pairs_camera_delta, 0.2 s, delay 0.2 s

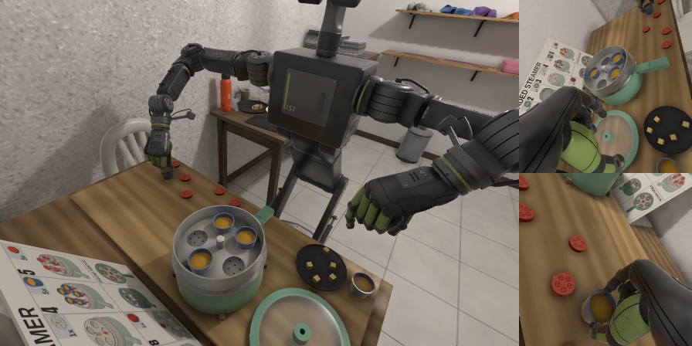R -332 -16 844, -8 81 58, 6 59 -81, 27, tips 15 17 124, 15 75 125, 7 44 64, -10 41 57, -21 41 52. L 202 95 423, -9 81 58, 99 14 -4, 39, tips 15 -10 124, 15 -84 125, 6 -43 74, -10 -40 66, -21 -39 59. Base. Camera 1378, 8 -80 -59

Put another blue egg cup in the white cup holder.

R: position x=+0 y=-7 z=-5 grip=-14 thumb thumb_x=+1 thumb_y=+13 thumb_z=-2 index index_x=+1 index_y=-12 index_z=-2 middle middle_x=+0 middle_y=+0 middle_z=-1 ring ring_x=-1 ring_y=+0 ring_z=+0 little little_x=+0 little_y=+0 little_z=+0 | L: position x=+0 y=+0 z=+0 grip=-1 thumb thumb_x=+0 thumb_y=-1 thumb_z=+0 index index_x=+0 index_y=+0 index_z=+0 middle middle_x=+0 middle_y=+0 middle_z=+0 ring ring_x=+0 ring_y=+0 ring_z=+0 little little_x=+0 little_y=+0 little_z=-1 | base forward=+0 left=+0 turn_left=+0.0
